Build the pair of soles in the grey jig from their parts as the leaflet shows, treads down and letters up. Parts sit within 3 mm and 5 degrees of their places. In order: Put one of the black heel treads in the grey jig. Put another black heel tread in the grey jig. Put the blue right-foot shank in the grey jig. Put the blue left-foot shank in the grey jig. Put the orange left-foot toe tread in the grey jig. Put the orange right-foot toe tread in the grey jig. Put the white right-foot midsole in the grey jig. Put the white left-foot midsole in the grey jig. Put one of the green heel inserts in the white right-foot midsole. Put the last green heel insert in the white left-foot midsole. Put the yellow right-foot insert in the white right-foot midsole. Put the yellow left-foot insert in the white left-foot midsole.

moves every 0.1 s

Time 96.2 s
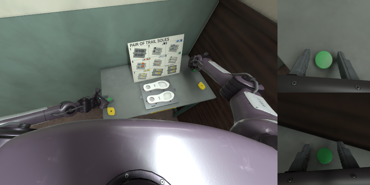C563 R629653394561567543558499419051e597574292 L445661321536578552582500443050e371561247

hold
hold
L500499499500500500480
hold
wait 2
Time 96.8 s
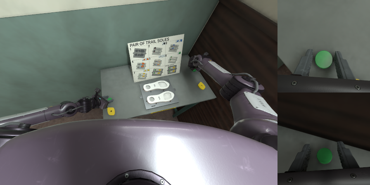C563 R629653394561567543558499419051e597574292 L445661321536578552582500443035e371562247

hold
hold
hold
L500500499500500500496
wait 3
L500494499
L500487499
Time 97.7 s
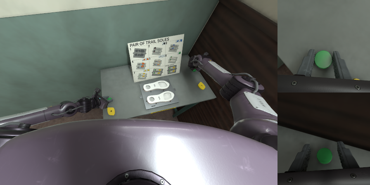C563 R629653394561567543558499419051e597574292 L445660321536578552582500443033e371561247

L501480499
L501475499500501500500
L506470498500502500500
L515469498500503500500
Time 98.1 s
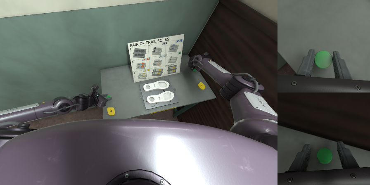C563 R629653394561567543558499419051e597574292 L447649321536578551582500442033e370553247

L531478498500507500500
L545489497500510500500
L550495497501511500500
L551498497501511500500
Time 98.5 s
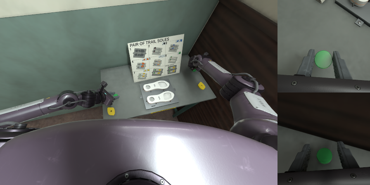C563 R629653394561567543558499419051e597574292 L464643320543578546573500432033e372563250

L551500496500511500500
L551500496499512500500
L550499496500512500500
L550499496500511500500
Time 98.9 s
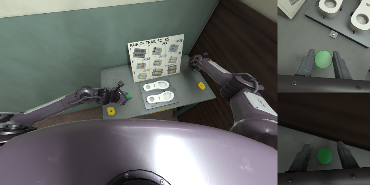C563 R629653394561567543558499419051e597574292 L486643319550578538560500420033e382584258

L550499496500511500500
L550499496500511500500
L549500497500511500500
L548501497500511500500
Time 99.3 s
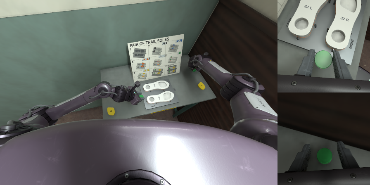C563 R629654394561567543558500419051e597574292 L508643318555578529546500411033e398597270

L541503496500510499500
L532506496500508499500
L519509498500504500500
L508510499500502500500
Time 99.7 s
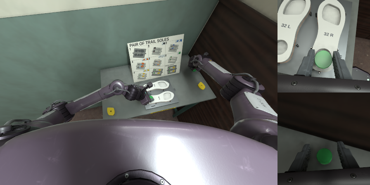C563 R629654394561567543558500419051e596574292 L523646317558578522535500406033e410601276

L502507499
hold
hold
hold
hold
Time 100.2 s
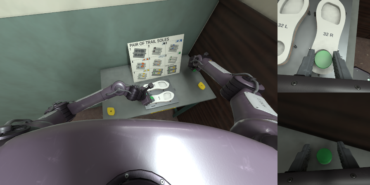C563 R629654394561567543558500419051e597574292 L524648317559578521534500406033e411602276

hold
L497499499
hold
hold
hold
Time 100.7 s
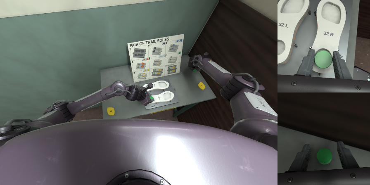C563 R629654394561567543558500419051e597574292 L524648317559578521534500406033e410601276

R499505499 L504501501
R500512499500501501500 L507504502
R499513499 L504507501501499500500
R499509499 L500508500
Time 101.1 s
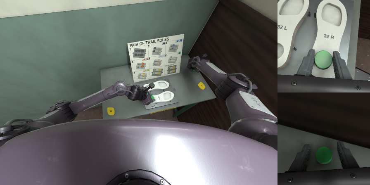C563 R629658395560568542557500418051e593576293 L526650318559578522535500406033e412602276

R498505498 L499507498
R498503497 L499505498500500499500
hold
hold
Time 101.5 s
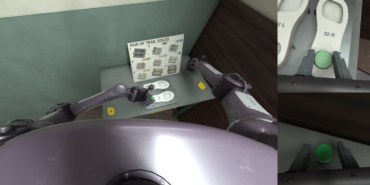C563 R629660395560567542557500418051e591577294 L526652318559578522535500406033e412603275

hold
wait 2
R498497498
hold
hold
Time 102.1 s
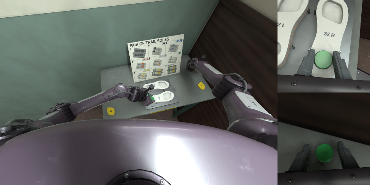C563 R629660395560567542557500418051e591577294 L526652318559578522535500406033e412603275

R499498497
hold
R499498498500500500480 L499499499500500500510
L499499499500500500509
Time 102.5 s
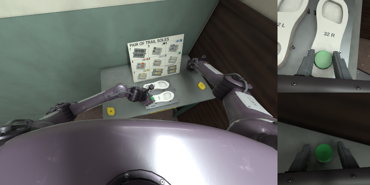C563 R629660395560568542557500418051e591577294 L526652318559578522535500406033e412603275

R498498498
hold
hold
hold
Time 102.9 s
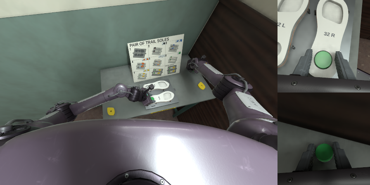C563 R629660395560568542557500418034e591577294 L526652318559578522535500406042e412603275

hold
hold
R499492498501500500496 L499496500500500500530
R499485498 L498492499
R499478498 L493487497500501500500
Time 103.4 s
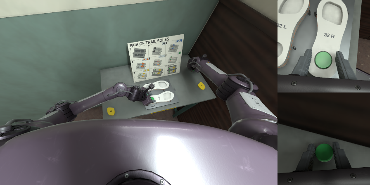C563 R629657394560567543557501418034e594576293 L525650318559578522535500406052e412602276

R497472497 L487484495500502500500
R489467494500498500500 L478487493500504500500
R478468489499496499500e519487491 L470492491500505501500e478490493
R466478483500495499500e516492490 L466496489500506501500e475489490
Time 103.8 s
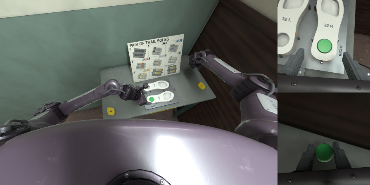C563 R622644391559567545561500421034e603571288 L515645315559578518529500404072e404598274

R455489478500494500500 L466498489500506500500
R451497476500493500500 L467500490500506500500
R450499476500492500500 L467500490500506501500
R450500476500492500500 L467500490499506501500
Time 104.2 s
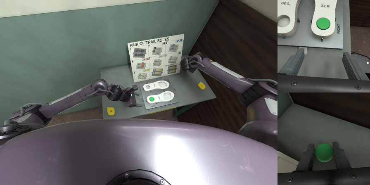C563 R601642381553567552569501428034e609571283 L501645311560579513520501402072e393591269

R451500476499492500500 L466500490499506501500
R450500476499492500500 L467500489500506501500
R450500476500493500500 L467500489500505501500
R451500476500493500500 L467500490500505500500
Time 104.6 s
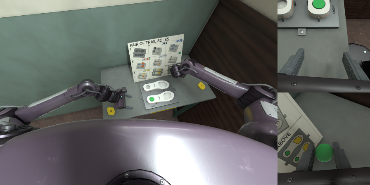C563 R580642371547567558577500437034e609575281 L486645307560580507512500401072e383581263

R451500477500492500500 L467500489500506500500
R451500476500492500500 L467499490500506501500
R451499476500492500500 L467500490500506501500
R451499476500492500500 L467500489500506501500
